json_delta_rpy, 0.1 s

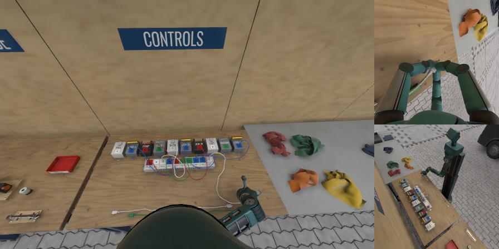R 252 -429 73, 12 -71 -69, -76 -51 39, 7, tips 0 -14 151, 5 3 148, -13 8 151. Base. Camera 109 -13 876, 69 -11 -72, -16 -99 0

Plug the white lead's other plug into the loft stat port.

{"arm": {"position": {"x": 5.5, "y": 3.2, "z": 10.8}, "rotation": {"roll": -1.7, "pitch": 2.8, "yaw": 5.0}, "grip": 0.00, "index": {"index_x": 0.6, "index_y": 0.2, "index_z": 1.3}}}
